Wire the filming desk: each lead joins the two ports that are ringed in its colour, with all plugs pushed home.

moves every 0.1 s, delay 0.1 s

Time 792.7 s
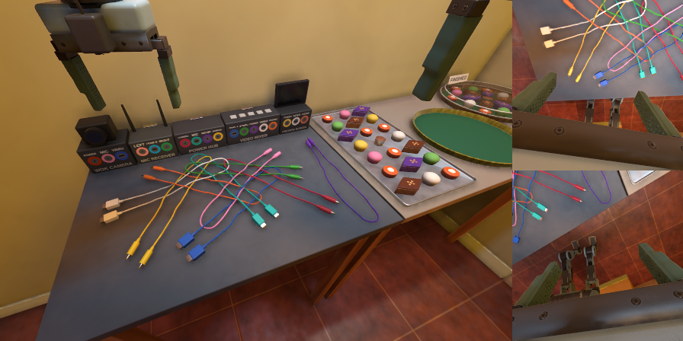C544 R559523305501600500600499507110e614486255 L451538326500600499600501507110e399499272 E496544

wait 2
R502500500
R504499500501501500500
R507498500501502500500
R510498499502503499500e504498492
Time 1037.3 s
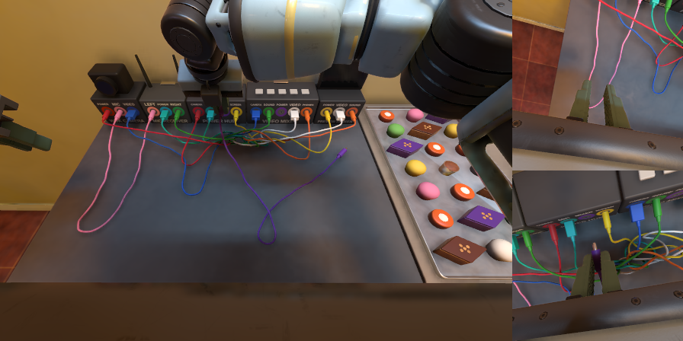C555 R476582353501594535600499500011e544524299 L410561304500594534600500501019e354528235 E500555

R499532518
R501523511
R501512506
hold
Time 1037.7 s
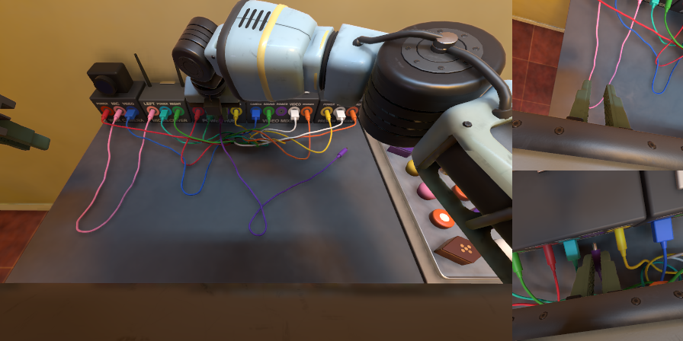C555 R475592358500593535600500500011e540531299 L410561304500594534600500501019e354528235 E500555

hold
hold
hold
hold
R501500502
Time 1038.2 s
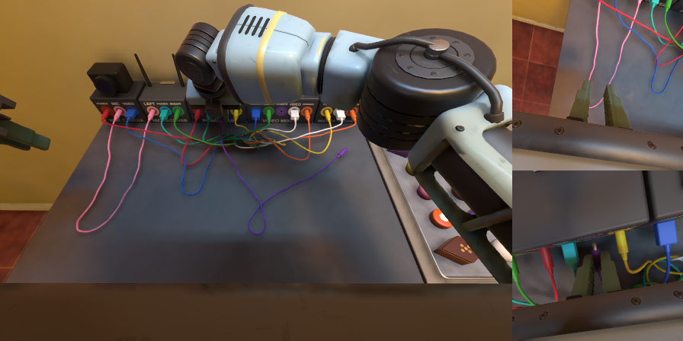C555 R475593359500593536600500500011e540532299 L410561304500594534600500501019e354528235 E500555

R501501504
R501501506
R500501506
R500500506
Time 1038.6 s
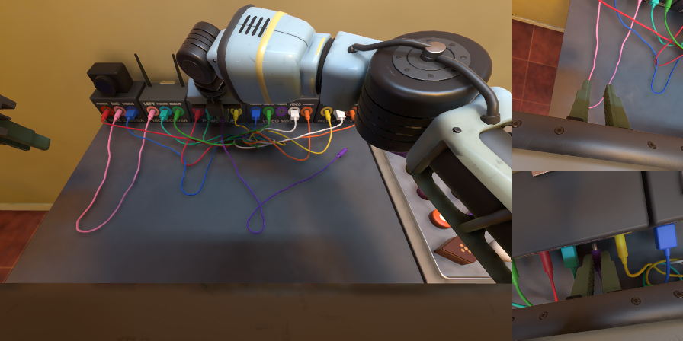C555 R476593361500593536600499500011e539532298 L410561304500594534600500501019e354528235 E500555

R500500506
R501500508
R501500509
R501500510502501500500
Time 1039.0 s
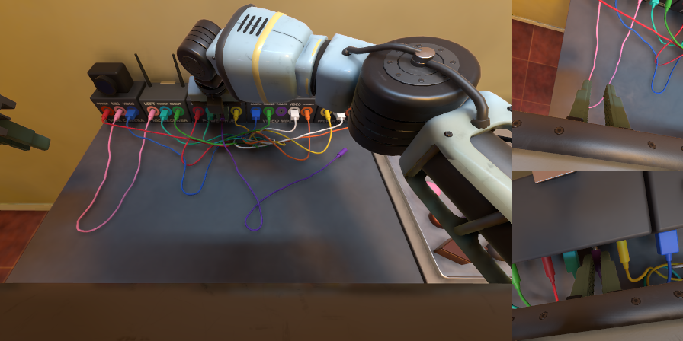C555 R476593362500594534600499500011e537533298 L410561304500594534600500501019e354529235 E500555

R501500512503501500500
R502500513504500500500
R501500512
R502500514
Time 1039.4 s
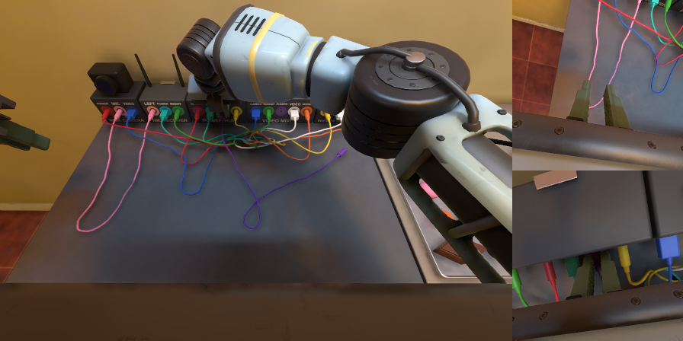C555 R475593364501594535600499500011e535534298 L410561304500594535600500501019e354529235 E500555

hold
hold
R501500508503500500500
R501500502501500500510
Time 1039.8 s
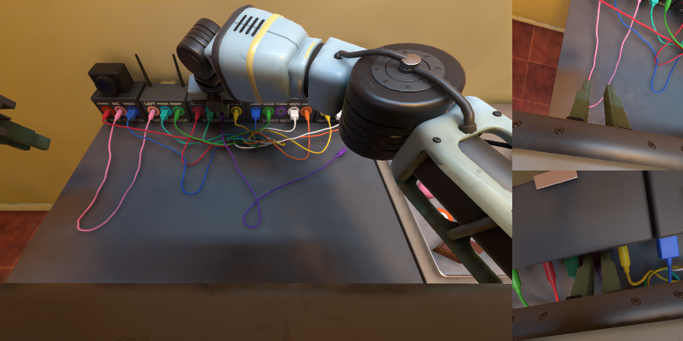C555 R475593364501594534600499500011e535534298 L410561304500594535600500501019e354529236 E500555

R501500501501500501508
hold
R500500499501500500500
R500498499e500495499
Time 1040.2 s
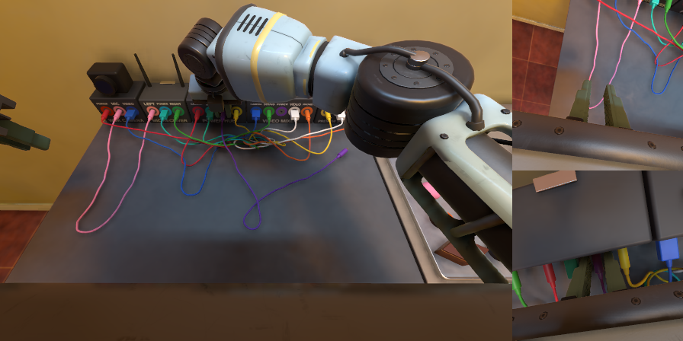C555 R476593363500594535600500500019e537534298 L410561304500594534600500501019e354528235 E500555

R500492497
R502483493500500500505
R511468483500501500500
R520455474500503500500
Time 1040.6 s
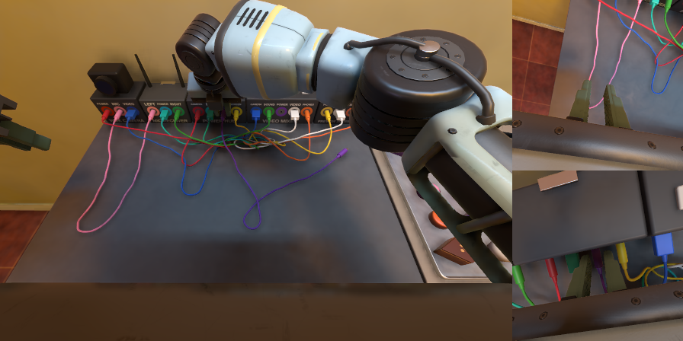C555 R477588361501594535600499500024e542528299 L410561304500594534600500501019e354529235 E500555

R536462471500507500500e547466502 Le500499500
R548478473499513500500e552473499
R556491477499518500500e553482497
R558497478499520500500e550488495
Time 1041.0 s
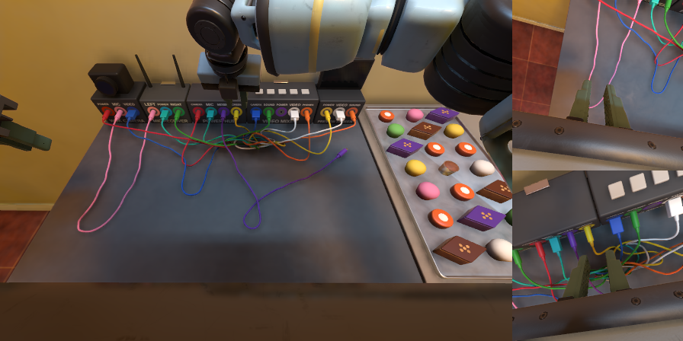C555 R493575350505593535599500486024e563516299 L410561304500594534600500501019e354528235 E500555

R560499479499521500500e547491493
R560504480499522500500e546496491
R559504482499522500500e544497489
R559506482499522500500e542498487
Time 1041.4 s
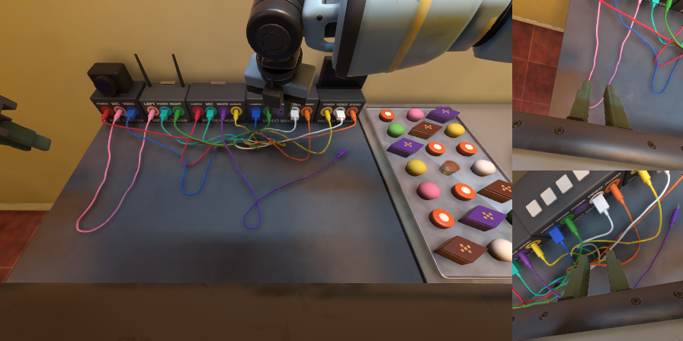C555 R521575340516594531588500453024e583514295 L410561305500594534600500501019e354529235 E500555

R559509483499522500500
R557512485499521500500
R551518490499516500500
R542525495499511499500
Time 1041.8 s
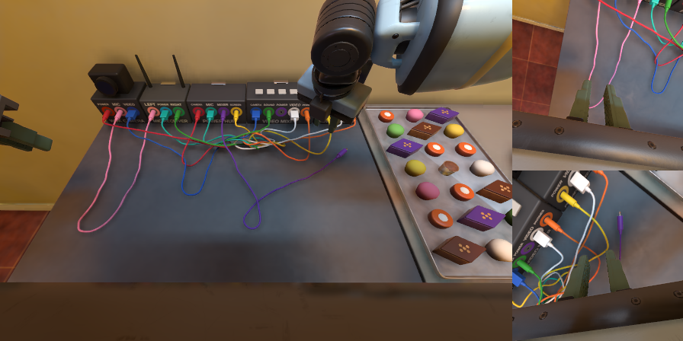C555 R543579335523594525572501431024e601517289 L410562305500594534600500501019e354529235 E500555

R527528502500506499500e516513494
R513526506e504510500
R505516505
R501506502500500500500
